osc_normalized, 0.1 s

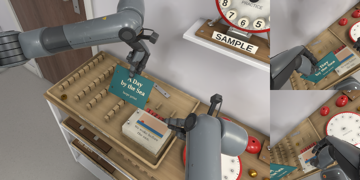R 606 -192 156, -15 90 -40, 55 -26 -80, 18, tips 17 30 123, 25 64 125, 6 64 125, -13 40 66. L 631 -4 232, -49 -5 -87, -87 -10 49, 0, tips 16 -40 123, 24 -55 125, 6 -54 125, -14 -43 56. Base. Camera 252 -340 727, 50 43 -75, 67 -74 2

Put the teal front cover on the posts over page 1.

[0.008, 0.062, 0.024, 0.048, -0.088, 0.026, 0.63, 0.000, 0.000, 0.000, 0.000, 0.000, 0.000, 0.000, 0.000, 0.000, 0.000, 0.000, 0.000, 0.000, 0.000, 0.000, 0.000, 0.000, 0.000, 0.99, 0.000, 0.000, 0.000, 0.000, 0.000, 0.000, 0.000, 0.000, 0.000, 0.000, 0.000, 0.000, 0.000, 0.000, 0.000]
